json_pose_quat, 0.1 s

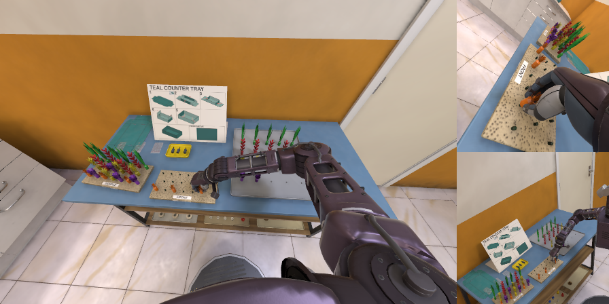R 435 37 49, 0 0 -100, 43 90 0, 7, tips 13 29 104, 20 49 105, 5 47 105, -9 36 47, -18 35 43. Base. Head -12 50. Camera 127 -17 646, 63 -13 -77, -20 -98 0
{"arm": {"position": [0.435, 0.037, 0.049], "rotation": [0.001, -0.220, -0.976, -0.001], "gripper": 0.007, "thumb": [0.013, 0.029, 0.104], "index": [0.020, 0.049, 0.105], "middle": [0.005, 0.047, 0.105], "ring": [-0.009, 0.036, 0.047], "little": [-0.018, 0.035, 0.043]}, "base": [0.000, 0.000, 0.000], "head": [-0.203, 0.872]}

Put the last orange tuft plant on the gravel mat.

{"arm": {"position": [0.435, 0.037, 0.041], "gripper": 0.000, "thumb": [0.014, 0.040, 0.100], "index": [0.019, 0.043, 0.103], "middle": [0.004, 0.042, 0.103], "ring": [-0.009, 0.036, 0.046], "little": [-0.018, 0.034, 0.043]}}
